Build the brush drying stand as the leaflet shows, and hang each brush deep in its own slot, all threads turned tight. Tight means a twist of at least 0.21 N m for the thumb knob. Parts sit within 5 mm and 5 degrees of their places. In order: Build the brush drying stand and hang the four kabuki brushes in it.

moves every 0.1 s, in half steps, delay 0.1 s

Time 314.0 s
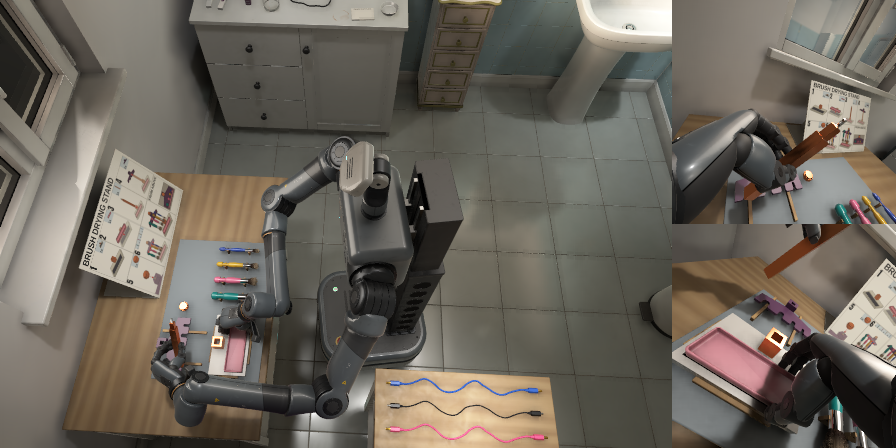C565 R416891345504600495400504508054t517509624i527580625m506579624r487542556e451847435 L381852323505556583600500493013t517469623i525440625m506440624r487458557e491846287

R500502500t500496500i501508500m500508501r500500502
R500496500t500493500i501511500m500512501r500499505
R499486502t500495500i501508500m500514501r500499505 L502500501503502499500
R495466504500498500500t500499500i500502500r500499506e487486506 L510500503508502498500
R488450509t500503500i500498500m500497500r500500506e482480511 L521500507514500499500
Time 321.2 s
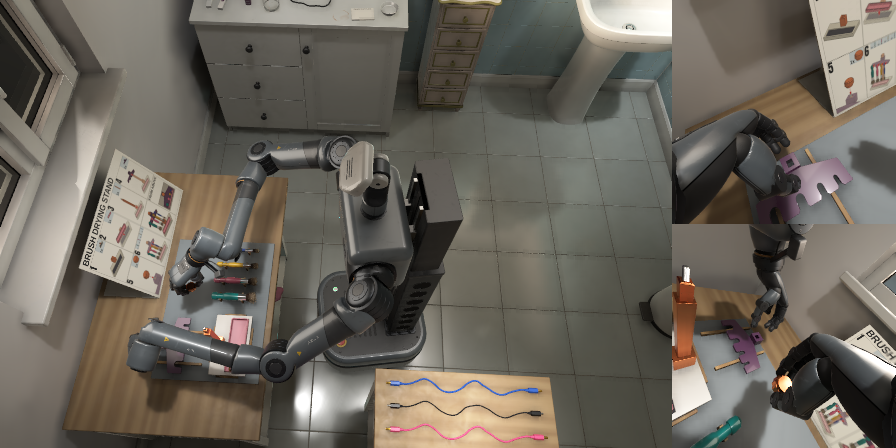C565 R386859372499600499411499454022t517527623i525565625m506565625r487542557e441828467 L359876334529591528596474486044t517483624i526423625m506423625r487460567e457829309

R568448522501466498500e509478549 L496528502
R568448522501466498500e509476544 L500518500497500501500
R566450521501468498500
R558456519500470500500
R546464517500476500500
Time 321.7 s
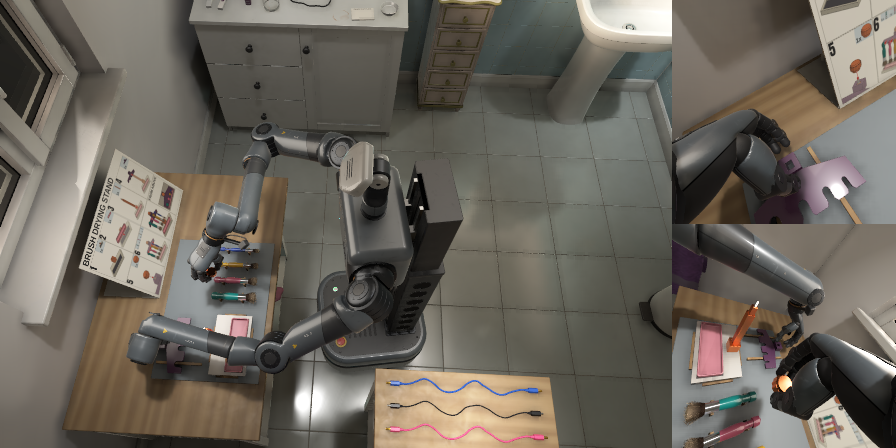C565 R404845378499600500430499429022t517527623i525565625m506565625r487542557e444823480 L357883335529593521595473486044t517483624i526423625m506423625r487460567e455830313

R534476513501484498500
R524484507501488498500
R512490502
hold
hold
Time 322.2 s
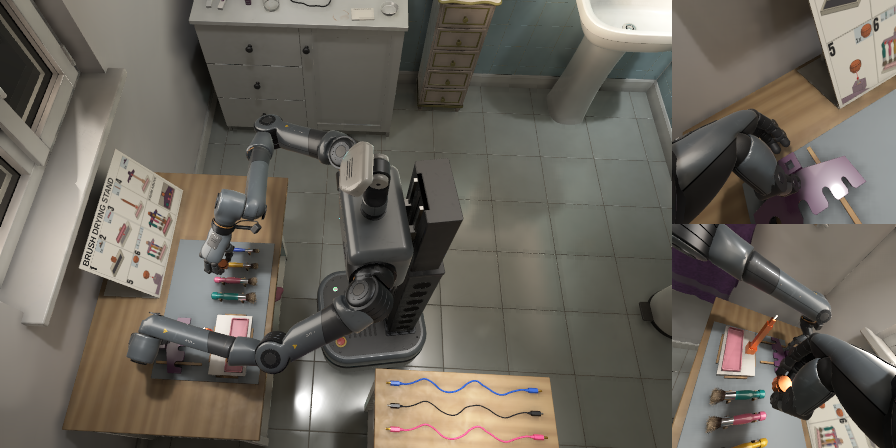C565 R413839380499600500441499419022t517527623i525565625m506565625r487542557e446820484 L357883335529593521595473486044t517483624i526423625m506423625r487460567e456830313

hold
L499512497
R500500500 L500524496
L501530498
L501530498502500501500t500495500i500503500m500503500
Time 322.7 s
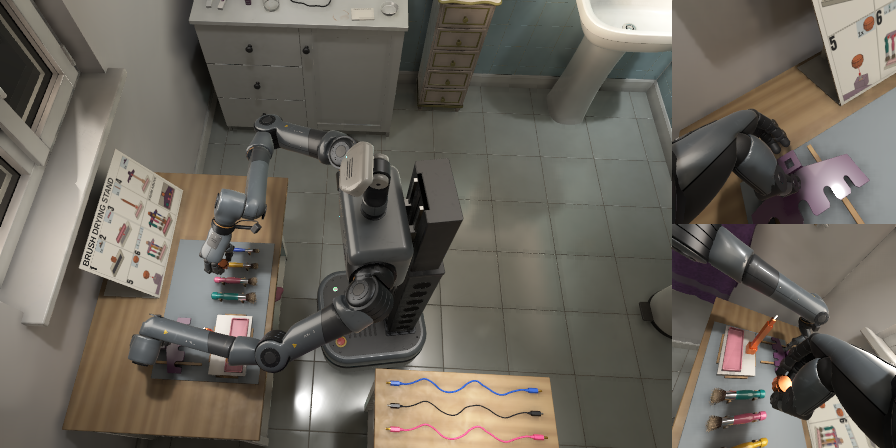C565 R413839381499600500441500419022t517527623i525565625m506565625r487542557e446820484 L357885334529593521595473486044t517483624i526423625m506423625r487460567e455830314

L500522500t500493500i499505500m500505500
L500514500i499505500m500505500
L500506500t500495500i499505500m500505500
L500504500t500496500i499506500m500505500
Lt500496500i499506500m500505500
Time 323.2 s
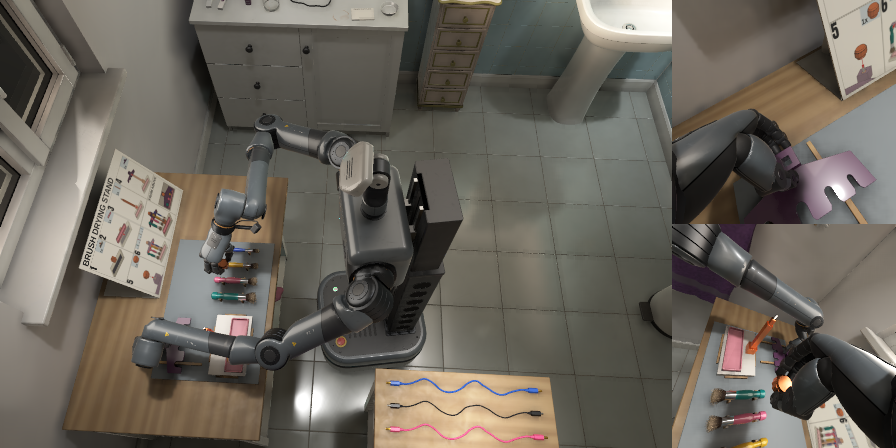C565 R413839381499600500441500419022t517527623i525565625m506565625r487542557e446820484 L357891334529593522595474486030t517476624i526429625m506429625r487460567e455832315

R500500500 Lt500499500i499506500m500505500
Lt500496499i500502499m500502499
Lt501488497i500505498m500504498r500500498
Lt502480495i499507498m500507497r500500497
Lt502479494i499509498m500508497
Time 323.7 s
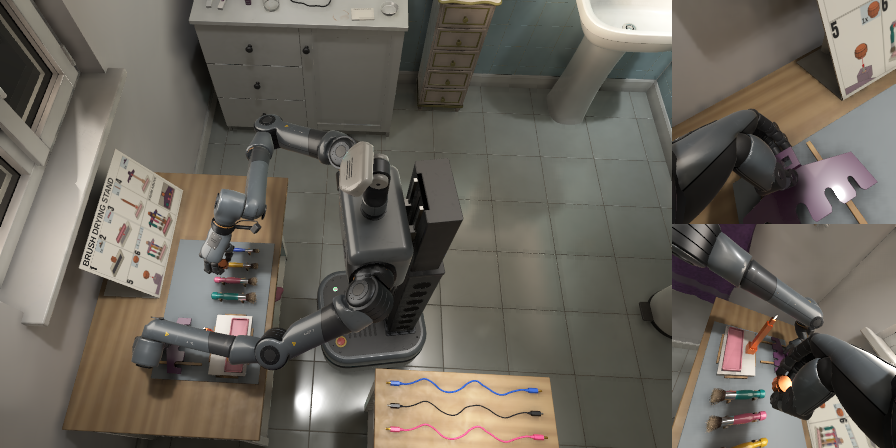C565 R413839381499600500441500419022t517527623i525565625m506565625r487542557e446820484 L357891334529593522595474486026t516475624i525433625m506432625r487460566e455832316

Li499511497m500509496r500500497
L502498501m500510497r500500497
L502492501
L500484500r500500497
Rt501510498i500494498r500501500 L500466500
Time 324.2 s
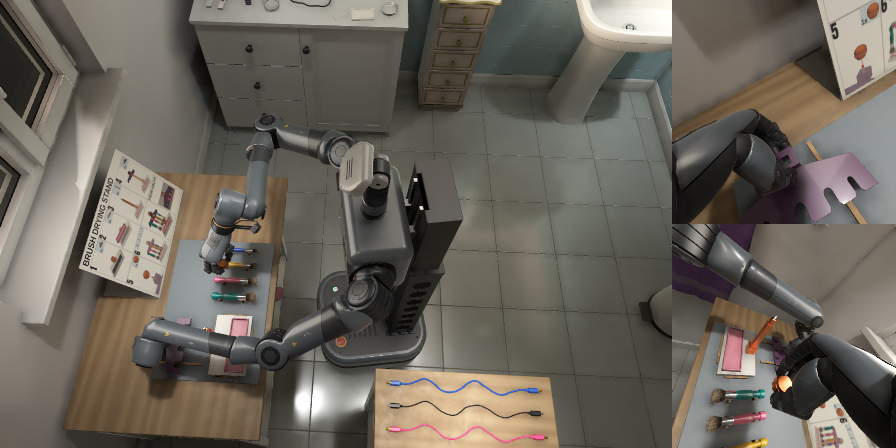C565 R413839381499600500441500419022t517527623i525565625m506565625r487542557e446820484 L357890334529593522595474486024t516473623i525433625m506432625r487460561e455832315

L502444501
L504420500m500510496r500499497e503476470
L509402500
L515396502
L520396505
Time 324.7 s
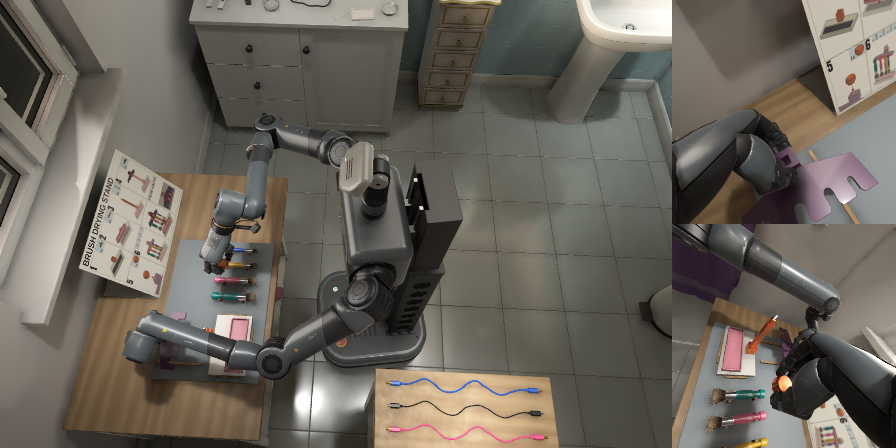C565 R413839381499600500441500419022t517526623i525564624m506565624r486543557e446820484 L358873334529593522596474486024t516473623i525433625m506432625r487459558e457827309

L523398504r500499499
L526400503
L536402502
L545410502501500498500
L553436500
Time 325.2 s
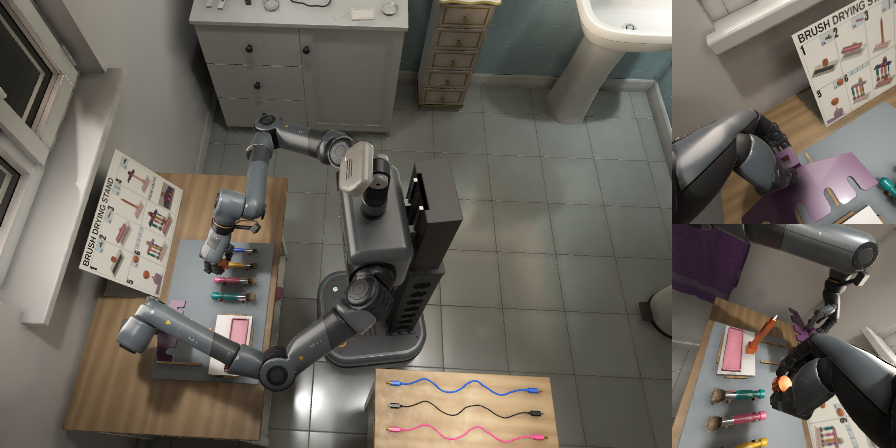C565 R413839381499600500441500419022t517526623i525564624m506565624r486543557e446820484 L366843335528593522596474486024t516473623i525433625m506432625r486458556e459821301

L557462498e532498461
L549482498
L535492499
L519500499
hold
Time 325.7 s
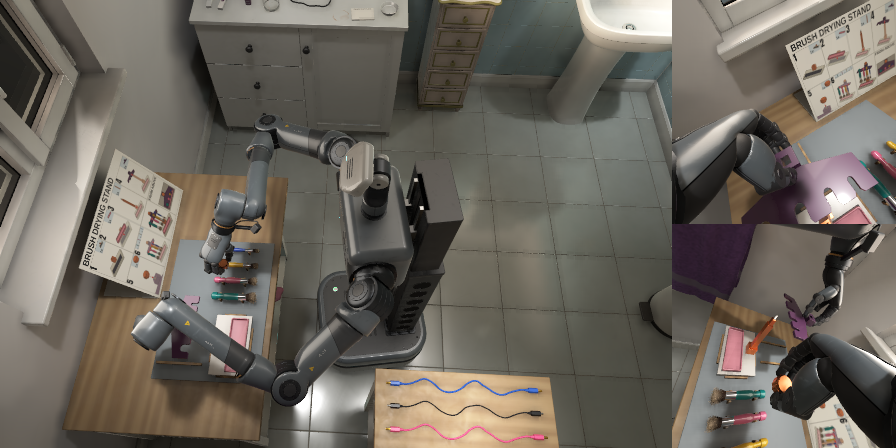C565 R413839380499600500441500419022t517526623i525564624m506565624r486543557e446820484 L379836335529593522596474486024t516473623i525433625m506432625r486458556e466821292

hold
hold
L516500500
L537500500501498503500
L557502498501498507500
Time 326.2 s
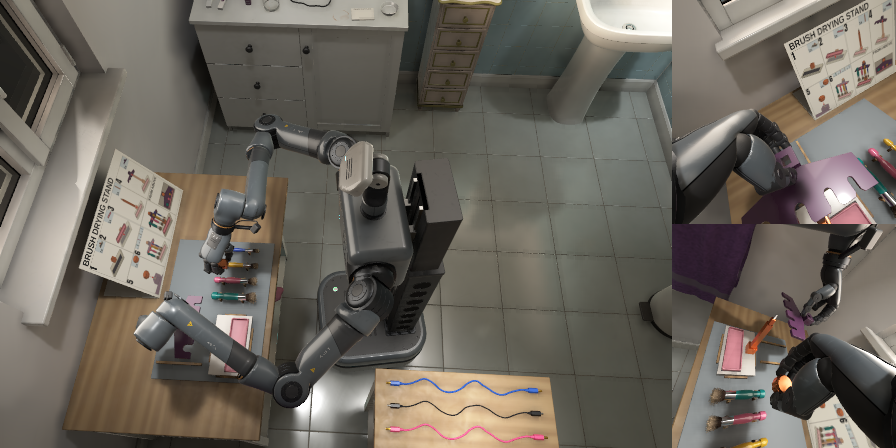C565 R413839381499600500441500419022t517526623i525564624m506565624r486543557e446820484 L380836335529593522595473486024t516473623i525433625m506432625r486458556e467821291

L569502496501498507500
L572502495
L566504496501500503500
L549512498500500500500t503482495r500499500
L533520498
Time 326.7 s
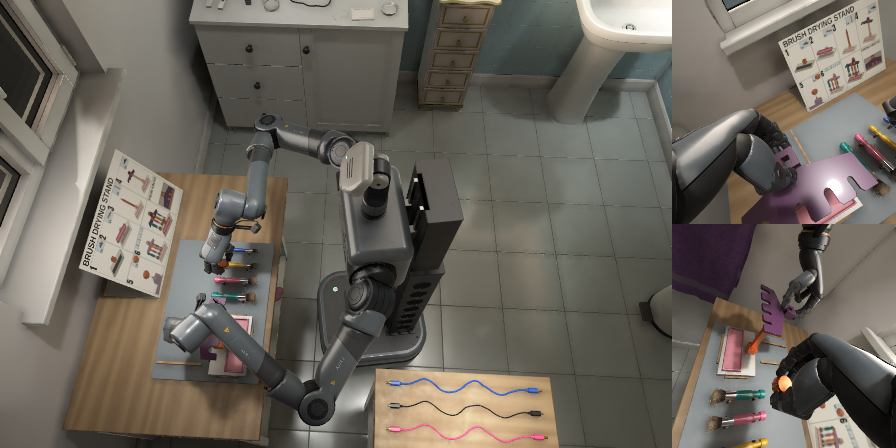C565 R413839380499600500441499419022t517526623i525564624m506565624r486543557e446820484 L397837334523595523597479488024t516473623i525433625m506432625r486458556e482826281

L516520500
L505518499
L500510500
hold
hold
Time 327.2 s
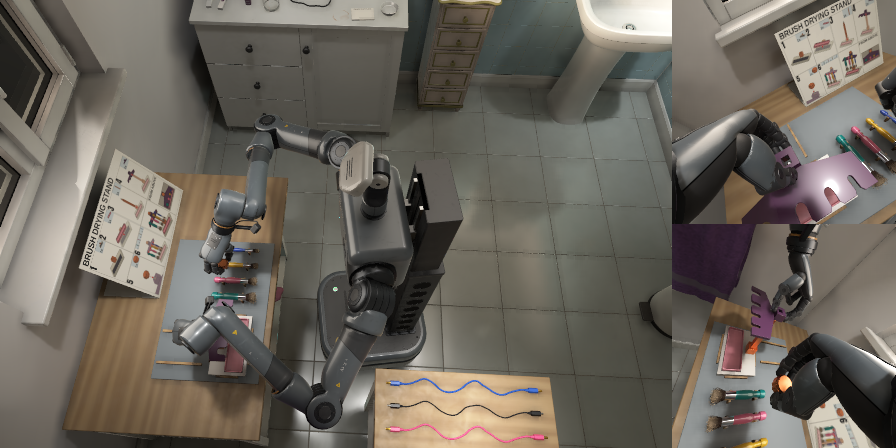C565 R413839380499600500441500419022t517526623i525564624m506565624r486543557e446820484 L402842333524594523597478488024t517473623i525433625m506433625r486457556e487828279

hold
L500500500
L501504498
L503510499
L502510501
L500510500
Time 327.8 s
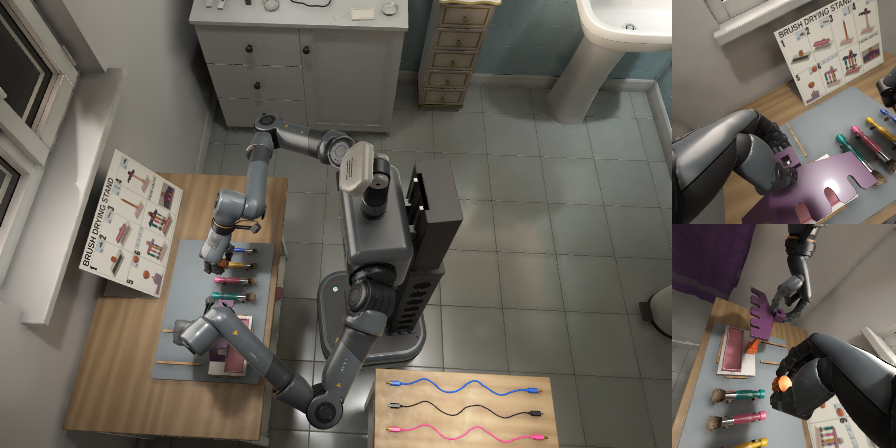C565 R413839381499600500441500419022t517526623i525564624m506565624r486543557e446820484 L402843333524594523597478488024t517473623i525433625m506433625r486457556e487829279

L500510500499500502500
L503512499
L503510499
L500510500
L500510500
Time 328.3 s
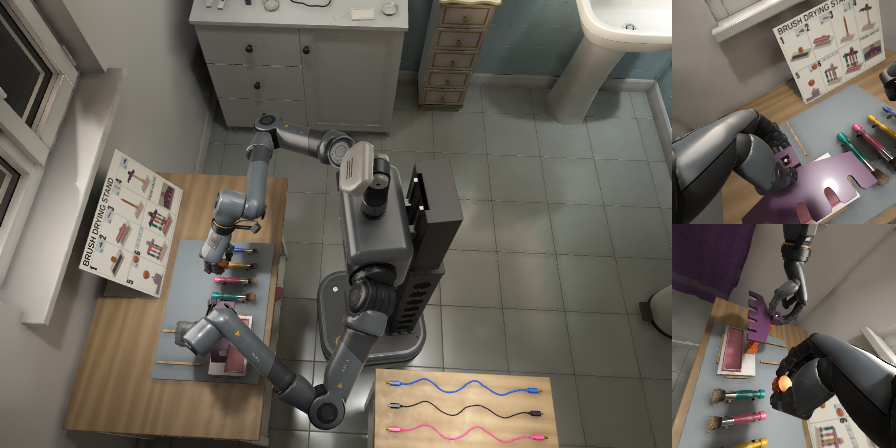C565 R413839380499600500441500419022t517526623i525564624m506565624r486543557e446820484 L402846333523595522597479488024t517473623i525433625m506433625r486457556e489830279

L500510500
L500510500
L500512500
L502510501
L502506501
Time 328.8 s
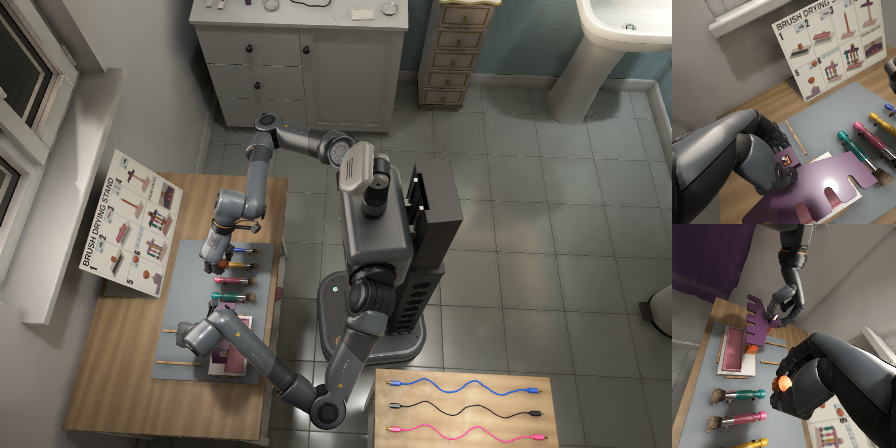C565 R413839381499600500441500419022t517526623i525564624m506565624r486543557e446820484 L402849333523595522597479488024t517473623i525433625m506433625r486457556e489831279

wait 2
Lt501489497i499507498m500506498
L498502499t500498500i500501500m500501500
Lt500501500i500499500m500499500
R499500497500498500500 L500500500t500501500i500498500m500498500
R497498489500490500500 L500498500t500501500i500498500m500498500
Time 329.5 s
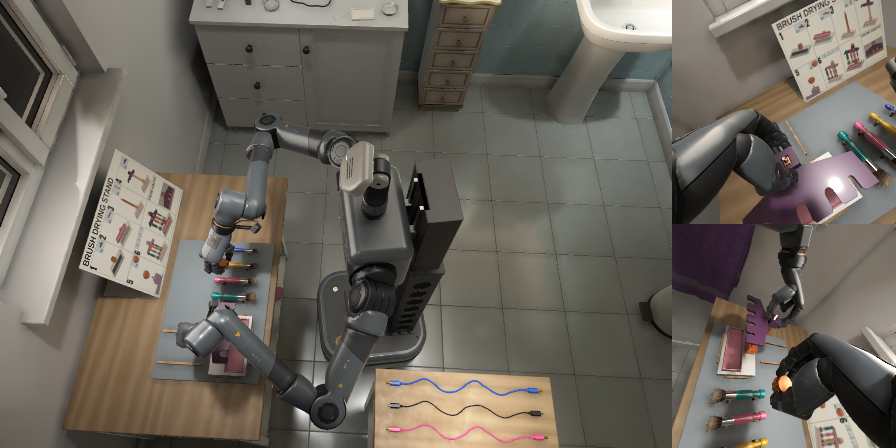C565 R413839381499600500441499419022t517526623i525564624m506565624r486543557e446820484 L402849333523595522597479488027t517475624i525432625m506432625r486457556e490831279

R496496479500482500500 Lt500502500i500497500m500497500
R493496468500472500500 L499494497t500507500i501493500m500493500r500501503
R489496459500466500500 L496486495t500509500i501492500m500492500r500502506
R488494456498464499500 L490468490500502500500t500507500r500503506
R488494456500462500500 L484452479501506503500r500502506
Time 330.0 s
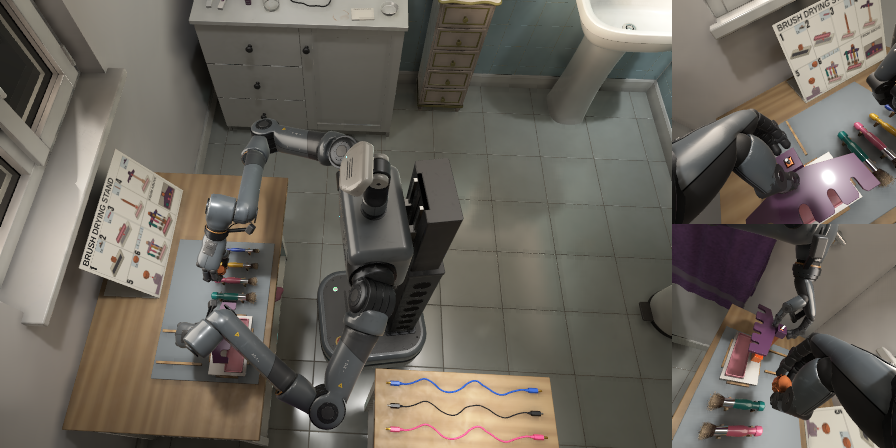C565 R411838374499600500458500409022t517526623i525564624m506565624r486543557e443819479 L402848333524595522597479488040t517481624i526425625m506425625r487458559e489831279

R490494457500462500500 L477450464499516506500t500501500r500501505
R491496456500462500500 L471458449497528510500
R489496455500462500500 L472470445496532511500
R488496456500464500500 L473484446496534511500
R488494456500464500500 L475490447498534512500
